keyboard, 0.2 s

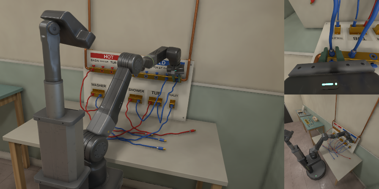R 262 391 1425, 24 86 44, -96 15 22, 25. Base. Camera 1531, 2 34 94, 100 -6 0

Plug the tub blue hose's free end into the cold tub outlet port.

> a1 s5
